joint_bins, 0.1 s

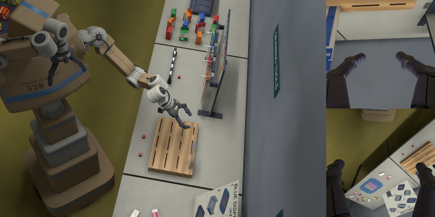R joints 156 -18 -124 50 62 107 -152, 253 49 537, 9 0 -100, 0 100 0, 126, tips 0 -74 146, 0 74 147. L joints 38 25 3 95 -45 -100 -12, 530 504 223, 46 53 -71, -75 66 1, 55, tips 0 36 146, 0 -35 147. Torso joints 577. Base. Camera 1239 -230 1729, -45 36 -82, 54 84 7

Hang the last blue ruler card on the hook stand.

128 128 128 128 128 128 128 255 128 128 128 128 128 128 143 128 104 109 135 134 138 110 128 128 128 128 128 128 128 128 128 128
